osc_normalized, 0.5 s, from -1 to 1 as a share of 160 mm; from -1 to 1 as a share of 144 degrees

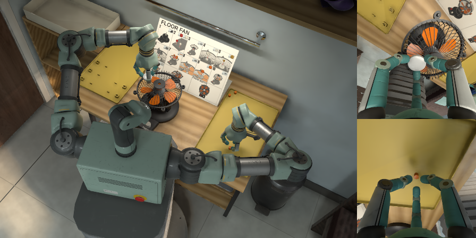R 322 -382 830, 0 0 -100, -77 63 0, 21, tips 0 -19 147, 16 9 146, -16 9 146. L 482 40 1006, 0 1 -100, 78 -63 -1, 35, tips 0 27 146, 22 -12 146, -22 -12 146. Base. Camera -461 -213 2167, 54 6 -84, 18 -98 5

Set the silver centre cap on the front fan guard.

[0.000, 0.000, 0.000, 0.000, 0.000, 0.000, 0.69, 0.000, 0.000, 0.000, 0.000, 0.000, 0.000, 0.000, 0.000, 0.000, -0.043, -0.234, -0.063, 0.000, 0.000, 0.000, 0.72, 0.000, 0.000, 0.000, 0.000, 0.000, 0.000, 0.000, 0.000, 0.000, 0.000, 0.000, 0.000]
